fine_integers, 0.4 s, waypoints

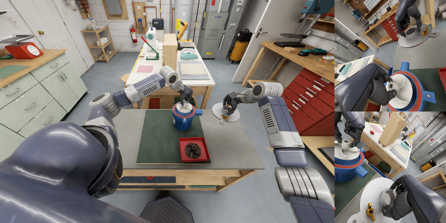R 670 -10 232, 0 1 -100, 81 59 0, 30, tips 15 15 125, 15 76 126, 6 45 63, -10 43 56, -22 42 51. L 603 221 227, 0 0 -100, -91 41 0, 9, tips 15 -29 124, 16 -61 125, 7 -45 63, -11 -42 56, -22 -42 51. Base. Head 31 46. Camera 105 43 687, 59 36 -72, 52 -85 0
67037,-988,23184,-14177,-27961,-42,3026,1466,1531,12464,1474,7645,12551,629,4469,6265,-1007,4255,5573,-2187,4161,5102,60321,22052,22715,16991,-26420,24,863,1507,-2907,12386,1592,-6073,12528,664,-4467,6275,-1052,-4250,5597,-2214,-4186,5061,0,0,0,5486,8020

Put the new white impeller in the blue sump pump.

67021,-1015,23311,-14178,-27962,-51,1489,1551,2941,12257,1619,6310,12332,631,4477,6267,-1056,4210,5620,-2118,4082,5164,60575,22125,21366,17451,-26178,20,0,2081,-6811,10484,2344,-2225,10325,662,-4468,6265,-1073,-4270,5585,-2141,-4108,5120,0,-2,-1,5481,8020
